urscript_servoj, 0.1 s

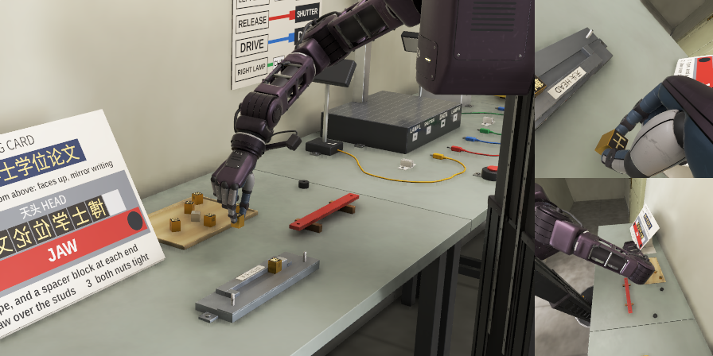R joints 45 54 -82 107 52 -34 4, 413 -123 893, 0 -1 -100, 58 82 -1, 7, tips 14 24 104, 13 50 105, 5 38 53, -9 36 47, -18 35 43. Torso joints 803. Base. Camera 489 1350 1448, -8 -95 -31, -100 8 3
servoj([0.7868, 0.9472, -1.4367, 1.8734, 0.9106, -0.5981, 0.0759])
rq_move(233)
set_thumb([0.014, 0.024, 0.104])
set_index([0.013, 0.050, 0.105])
set_middle([0.005, 0.038, 0.053])
set_ring([-0.009, 0.036, 0.047])
set_little([-0.018, 0.035, 0.043])
set_torso([0.803])
set_base([0.000, 0.000, 0.0000])

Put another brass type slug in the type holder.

servoj([0.9277, 0.8875, -1.5907, 1.8100, 1.2948, -0.5810, -0.4343])
rq_move(255)
set_thumb([0.015, 0.036, 0.101])
set_index([0.015, 0.040, 0.101])
set_base([0.000, 0.000, 0.0001])
